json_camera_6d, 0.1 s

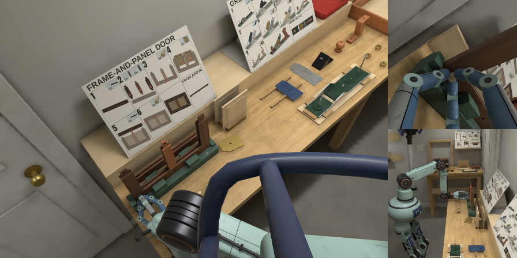R -175 244 1044, -62 -57 53, 60 -79 -15, 8, tips 0 -13 146, 10 6 146, -10 6 146. Base. Camera 1890, -10 -56 -82
{"arm": {"position": [-0.175, 0.244, 1.044], "rotation": [-0.505, -0.228, -0.833, 0.600, -0.786, -0.149], "gripper": 0.008, "thumb": [0.000, -0.013, 0.146], "index": [0.010, 0.006, 0.146], "middle": [-0.010, 0.006, 0.146]}, "base": [0.000, 0.000, 0.000]}

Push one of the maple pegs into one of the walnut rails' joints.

{"arm": {"position": [-0.175, 0.245, 1.044], "rotation": [-0.505, -0.229, -0.832, 0.599, -0.787, -0.147], "gripper": 0.000, "thumb": [0.000, -0.007, 0.143], "index": [0.002, 0.001, 0.142], "middle": [-0.003, 0.001, 0.142]}, "base": [0.000, 0.000, 0.000]}
